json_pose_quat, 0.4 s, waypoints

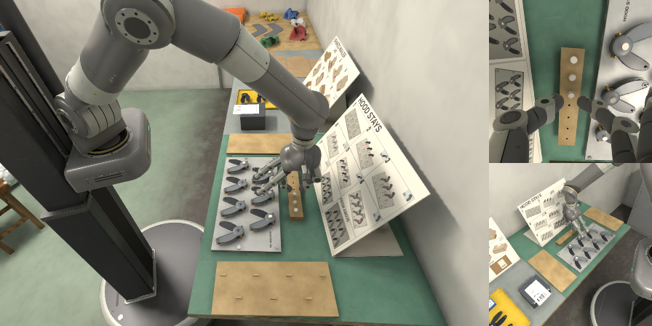R 576 -193 872, -2 0 -100, -95 32 2, 19, tips 0 -22 176, 30 118 163, 0 20 178, -30 124 157. Base. Camera 307 -674 1485, 16 71 -68, 96 -27 -6
{"arm": {"position": [0.576, -0.193, 0.872], "rotation": [0.005, 0.582, -0.813, -0.006], "gripper": 0.019, "thumb": [0.000, -0.022, 0.176], "index": [0.030, 0.118, 0.163], "middle": [0.000, 0.020, 0.178], "ring": [-0.030, 0.124, 0.157]}, "base": [0.000, 0.000, 0.000]}

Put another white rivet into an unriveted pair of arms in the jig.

{"arm": {"position": [0.577, -0.192, 0.847], "thumb": [0.000, -0.023, 0.176], "index": [0.030, 0.125, 0.157]}}
